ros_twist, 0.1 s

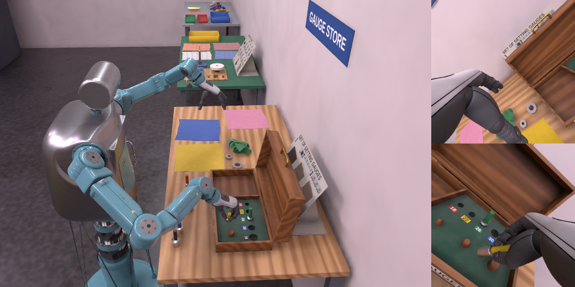R 547 -177 109, 5 7 -100, 100 0 5, 6, tips 15 35 125, 24 58 126, 6 55 125. L 507 276 383, 0 0 -100, -100 0 0, 96, tips 15 12 123, 21 -106 124, 4 -106 125. Base. Camera 416 -1245 1143, 6 84 -53, 100 -7 0

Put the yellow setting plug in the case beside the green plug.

right_twist: {linear: {x: 0.027, y: 0.085, z: 0.018}, angular: {x: -0.58, y: -0.07, z: 0.00}}
right_gripper: {position: 0.000}
right_thumb: {thumb_x: 0.000, thumb_y: 0.000, thumb_z: 0.000}
right_index: {index_x: 0.000, index_y: 0.000, index_z: 0.000}
right_middle: {middle_x: 0.000, middle_y: 0.000, middle_z: 0.000}
left_twist: {linear: {x: 0.000, y: 0.000, z: 0.000}, angular: {x: 0.00, y: 0.00, z: 0.00}}
left_gripper: {position: 0.096}
left_thumb: {thumb_x: 0.000, thumb_y: 0.000, thumb_z: 0.000}
left_index: {index_x: 0.000, index_y: 0.000, index_z: 0.000}
left_middle: {middle_x: 0.000, middle_y: 0.000, middle_z: 0.000}
cmd_vel: {linear: {x: 0.000, y: 0.000}, angular: {z: 0.00}}
